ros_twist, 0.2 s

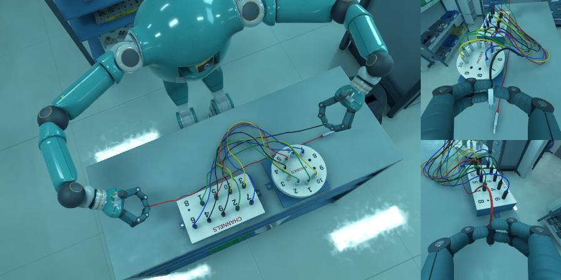R 605 -343 122, 34 68 -65, 94 -27 20, 5, tips 0 -12 130, 12 8 130, -12 11 131. L 583 283 155, 26 -68 -68, -96 -21 -17, 4, tips 0 12 130, 12 -7 130, -12 -11 131. Base. Camera 863 -158 1121, -37 8 -93, 37 93 -7

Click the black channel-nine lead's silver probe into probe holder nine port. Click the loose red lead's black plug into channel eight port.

right_twist: {linear: {x: 0.025, y: 0.088, z: 0.032}, angular: {x: 0.68, y: -0.10, z: -0.08}}
right_gripper: {position: 0.000}
right_thumb: {thumb_x: 0.000, thumb_y: 0.008, thumb_z: -0.004}
right_index: {index_x: 0.000, index_y: -0.006, index_z: -0.002}
right_middle: {middle_x: 0.000, middle_y: -0.005, middle_z: -0.004}
left_twist: {linear: {x: 0.086, y: -0.049, z: 0.042}, angular: {x: -0.66, y: -0.07, z: 0.03}}
left_gripper: {position: 0.000}
left_thumb: {thumb_x: 0.000, thumb_y: -0.006, thumb_z: -0.005}
left_index: {index_x: 0.000, index_y: 0.007, index_z: -0.005}
left_middle: {middle_x: 0.000, middle_y: 0.005, middle_z: -0.004}
cmd_vel: {linear: {x: 0.000, y: 0.000}, angular: {z: 0.00}}
